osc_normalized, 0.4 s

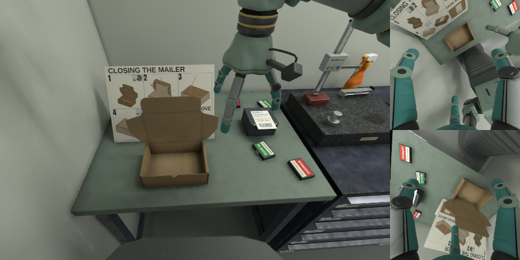R 440 -109 329, 0 0 -100, 0 100 0, 142, tips 0 -82 147, 71 41 147, -71 41 147. L 506 97 543, 0 0 -100, 0 -100 0, 142, tips 0 82 147, 71 -41 147, -71 -41 147. Base. Camera 109 -3 571, 72 -2 -69, -2 -100 0

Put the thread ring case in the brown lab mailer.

[0.038, -0.280, -0.221, 0.000, 0.004, 0.183, -0.68, 0.000, 0.095, -0.004, -0.083, -0.047, -0.004, 0.083, -0.047, -0.004, -0.001, 0.004, 0.000, 0.000, 0.000, 0.000, -1.00, 0.000, 0.000, 0.000, 0.000, 0.000, 0.000, 0.000, 0.000, 0.000, 0.000, 0.000, 0.000]
